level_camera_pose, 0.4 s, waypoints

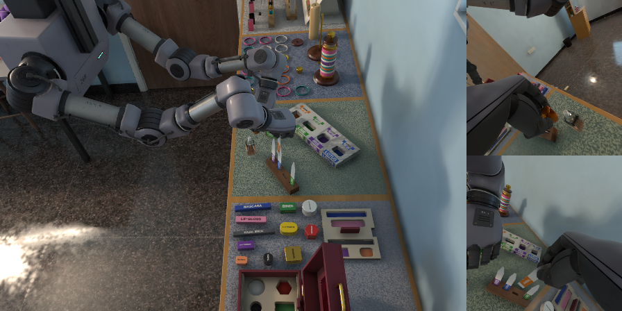R 50 827 762, 4 99 15, 91 -10 41, 0, tips 15 40 124, 21 52 125, 5 50 125, -12 40 58, -27 38 54. L -19 936 904, -6 99 -13, 42 14 90, 11, tips 15 -32 124, 22 -62 126, 5 -55 126, -11 -53 122, -30 -54 110. Base. Camera 1083, -8 77 64, 99 11 0
R512707441504599515591490541000t500500500i500500500m500500500r500500500l500500500 L495734476494599487542514590011t500500500i500500500m500500500r500500500l500500500 B500500500

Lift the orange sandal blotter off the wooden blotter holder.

R491719440515578560595472513000t502512496i499494498m500495497r500501499l500502497 L495734476494599487542514590000t504479493i499515494m500503499
